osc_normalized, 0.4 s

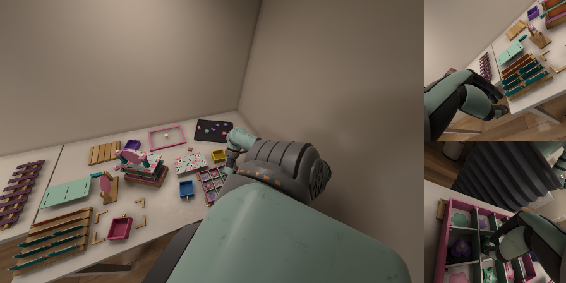R 139 -396 31, 1 0 -100, -20 98 0, 4, tips 13 28 104, 13 51 105, 5 37 56. L 423 238 195, 0 0 -100, -93 38 0, 14, tips 13 -26 105, 17 -52 106, 3 -52 106. Base. Head -59 46. Camera 64 -70 638, 31 -59 -75, -85 -52 5

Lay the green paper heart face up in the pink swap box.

[0.003, -0.002, -0.045, -0.005, 0.014, 0.001, 1.00, 0.000, 0.000, 0.000, 0.000, 0.000, 0.000, 0.000, 0.000, 0.000, 0.000, 0.000, 0.000, 0.000, 0.000, 0.000, 0.65, 0.000, 0.000, 0.000, 0.000, 0.000, 0.000, 0.000, 0.000, 0.000, 0.000, 0.000, 0.000, 0.000, 0.000]
